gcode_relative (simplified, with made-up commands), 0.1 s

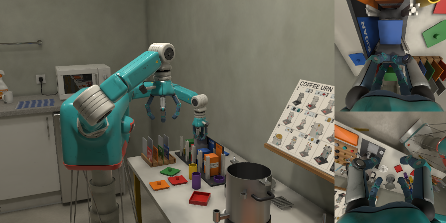R 312 -392 477, 0 0 -100, 0 100 0, 60, tips 0 -37 123, 36 0 123, 0 36 123, -36 0 123. L 498 285 167, 2 4 -100, -43 -90 -4, 1, tips 0 7 121, 7 0 122, 0 -7 122, -7 0 122. Base. Camera 336 -1559 784, -1 97 -24, 100 0 -2

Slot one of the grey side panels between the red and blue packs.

T1 G91 G1 X0.0 Y0.0 Z0.0 A0.0 B0.0 C0.0 S59.5
T2 G91 G1 X-0.1 Y0.0 Z-10.4 A0.0 B0.0 C0.0 S0.0
